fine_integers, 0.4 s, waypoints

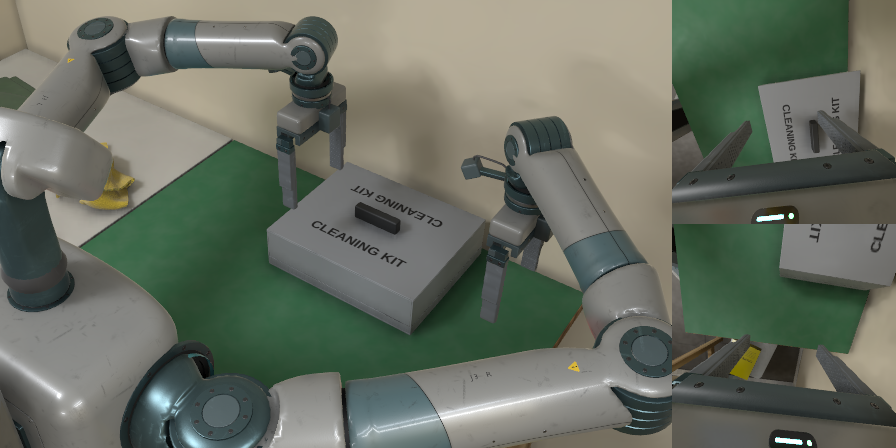R 604 -318 176, 1 0 -100, 100 0 1, 124. L 627 68 190, 1 0 -100, 100 0 1, 123. Base. Camera -268 -618 1048, 62 44 -65, 58 -81 0
60397,-31825,17570,22213,22190,104,12362,62749,6837,18962,22151,22190,140,12287,0,0,0

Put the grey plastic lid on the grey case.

59301,-31995,18629,22198,22174,48,12800,59308,11034,21010,22187,22233,63,12800,-46,-28,5
